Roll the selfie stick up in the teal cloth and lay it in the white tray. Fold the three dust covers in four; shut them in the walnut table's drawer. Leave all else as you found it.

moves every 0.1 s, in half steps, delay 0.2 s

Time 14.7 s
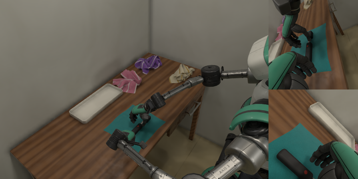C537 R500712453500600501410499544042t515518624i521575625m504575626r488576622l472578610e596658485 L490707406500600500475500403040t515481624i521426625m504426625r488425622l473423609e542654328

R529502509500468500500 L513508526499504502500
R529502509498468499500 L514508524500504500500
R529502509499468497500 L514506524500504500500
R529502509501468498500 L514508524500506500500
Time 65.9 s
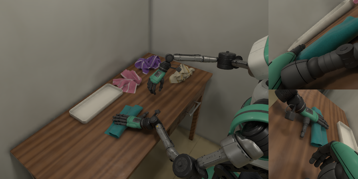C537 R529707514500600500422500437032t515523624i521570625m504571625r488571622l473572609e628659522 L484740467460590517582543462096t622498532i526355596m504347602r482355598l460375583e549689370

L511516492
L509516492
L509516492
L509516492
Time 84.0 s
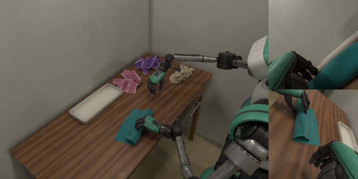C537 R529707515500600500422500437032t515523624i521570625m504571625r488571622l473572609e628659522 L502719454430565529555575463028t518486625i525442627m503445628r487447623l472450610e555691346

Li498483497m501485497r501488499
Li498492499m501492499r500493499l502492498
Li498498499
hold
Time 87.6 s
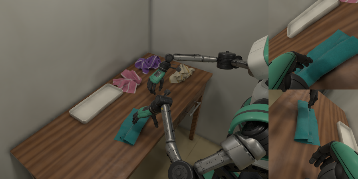C537 R529707515500600500422500437032t515523624i521570625m504571625r488571622l473572609e628658522 L511709448506600497590493456096t515512623i521394624m504394626r487393622l473399604e542679356

hold
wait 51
R503500499 L501500498
R504500497 L504500497 B501500500
R506500497 L506500497 B503500500
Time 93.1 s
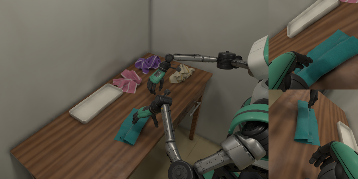C537 R529707515500600500422500437032t515523624i521570625m504571625r488571622l473572609e628658522 L511709448506600497590493456096t515512623i521394624m504394626r487393622l472397603e542679356

R507500495 L507500495 B505500500
R510500494 L508500493 B507500500
R512500491 L512500491 B508500500
R515500490 L516500488 B509500500
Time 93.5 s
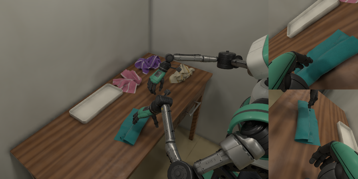C537 R529707514500600500422500437032t515523624i521570625m504571625r488571622l473572609e629659523 L511709448506600497590493456096t515512623i521394624m504394626r487393622l472397603e541679356

R519500487 L519500487 B510500500
R520500488 L520498488 B511500500
R521500487 L521500487 B512500499
R524500486 L524502486 B514500499
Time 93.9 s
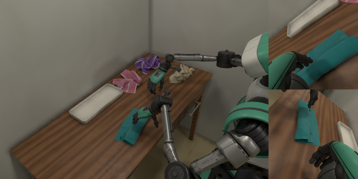C537 R529707514500600500422500437032t515523624i521570625m504571625r488571622l473572609e629659527 L511709448506600497590493456096t515512623i521394624m504394626r487393622l472397603e538679356

R525500484 L525500484 B515500500
R525500484 L525500484 B515500500
R526498482 L526500482 B516500500
R529498482 L529500482 B516500500
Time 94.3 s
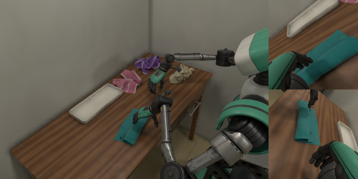C537 R529707515500600500422500438032t515523624i521570625m504571625r488571622l473572609e630660532 L511709448506600497590493456096t515512623i521394624m504394626r487393622l472397603e535679356

R529500482 L529500482 B516500500
R529500482 L529500482 B516500499
R528498483 L529498482 B517500499
R526500482 L526500482 B517500500
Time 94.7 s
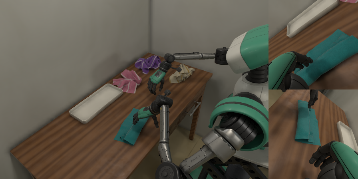C537 R530707514500600500422500438032t515523624i521570625m504571625r488571622l473572609e630660538 L511709448506600497590493456096t515512623i521394624m504394626r487393622l472397603e530679355

R526500482 L526500482e500492484 B516500500
R526500482e523492508 L526500482e502492485 B515500500
R526500482 L526500482 B514500500
R525498484 L525498484 B514500500
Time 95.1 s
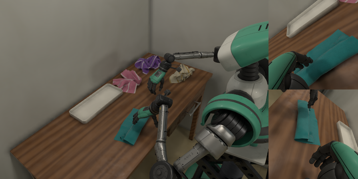C537 R529707515500600500422500438032t515523624i521570625m504571625r488571622l473572609e629660543 L511709448506600497590493456096t515512623i521394624m504394626r487393622l472397603e525679355

R524500486 L522500485 B513500500
R519500487 L520500488 B512500500
R518500489 L519500490 B511500500
R518498489 L517500491 B510500499
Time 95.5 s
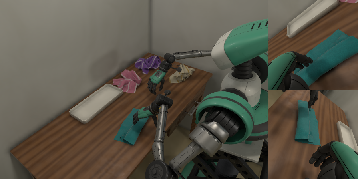C537 R530707515500600500422500438032t515523624i521570625m504571625r488571622l473572609e629659547 L511709448506600497590493456096t515512623i521394624m504394626r487393622l472397603e521678355

R514498492 L515500490 B508500499
R511498492 L512500491 B506500500
R508498493 L508498493 B505500500
R507498495 L505498496 B504500500
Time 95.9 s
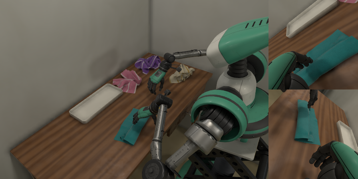C537 R530707515500600500422500438032t515523624i521570625m504571625r488571622l473572609e628659550 L511709448506600497589493456096t515512623i521394624m504394626r487393622l472397603e518678356

L503500499
hold
L503498499
L501498498
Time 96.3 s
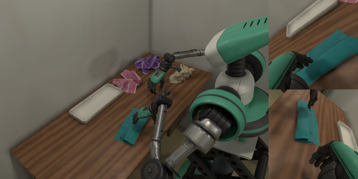C537 R529707515500600500422500438032t515523624i521570625m504571625r488571622l473572609e628658551 L511709449506600497590493456096t515512623i521394624m504394626r487393622l472397603e517677356

hold
hold
hold
hold
